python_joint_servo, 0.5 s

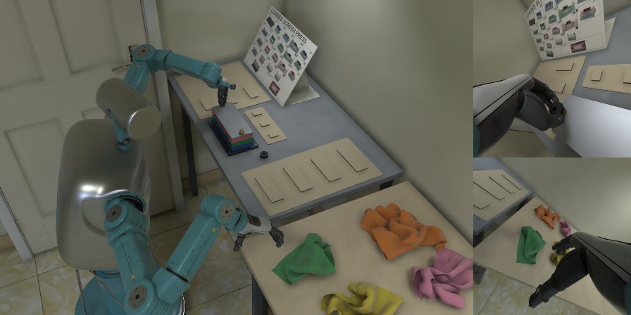R joints 137 84 -89 123 87 -86 39, 474 -370 194, 0 0 -100, 100 0 0, 96, tips 15 -12 123, 21 106 124, 4 106 125. L joints 142 68 -118 113 69 -103 107, 514 437 114, -1 0 -100, -36 -93 0, 25, tips 15 -27 124, 24 -67 126, 6 -66 125. Torso joints 156. Base. Camera 273 -1202 1318, 13 72 -68, 98 -20 -2
right.servo_j([2.387, 1.464, -1.546, 2.140, 1.517, -1.506, 0.677])
right.gripper.move(0.096)
right.move_thumb(0.015, -0.012, 0.123)
right.move_index(0.021, 0.106, 0.124)
right.move_middle(0.004, 0.106, 0.125)
left.servo_j([2.477, 1.183, -2.063, 1.971, 1.203, -1.792, 1.862])
left.gripper.move(0.025)
left.move_thumb(0.015, -0.027, 0.124)
left.move_index(0.024, -0.067, 0.126)
left.move_middle(0.006, -0.066, 0.125)
torso.move(0.156)
base.move(0.000, 0.000, 0.000)

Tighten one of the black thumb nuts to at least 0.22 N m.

right.servo_j([2.384, 1.466, -1.548, 2.141, 1.514, -1.502, 0.676])
left.servo_j([2.538, 1.532, -2.014, 2.002, 1.345, -1.246, 0.599])
left.gripper.move(0.010)
left.move_thumb(0.017, -0.047, 0.118)
left.move_index(0.023, -0.056, 0.123)
left.move_middle(0.006, -0.058, 0.122)
torso.move(0.157)
